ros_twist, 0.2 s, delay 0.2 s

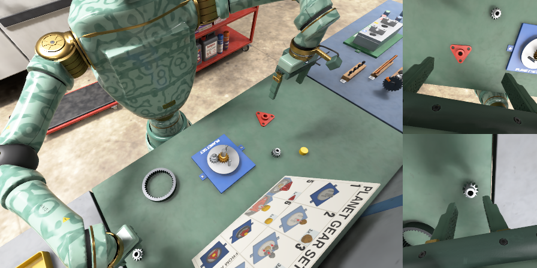R 570 -337 87, 0 1 -100, 24 -97 -1, 41. L 448 303 240, 0 0 -100, 0 -100 0, 110. Base. Camera 703 -162 690, -48 27 -84, 54 84 -4

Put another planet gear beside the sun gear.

right_twist: {linear: {x: 0.004, y: -0.002, z: -0.107}, angular: {x: 0.00, y: 0.00, z: 0.00}}
right_gripper: {position: 0.041}
left_twist: {linear: {x: 0.000, y: 0.000, z: 0.000}, angular: {x: 0.00, y: 0.00, z: 0.00}}
left_gripper: {position: 0.110}
cmd_vel: {linear: {x: 0.000, y: 0.000}, angular: {z: 0.00}}
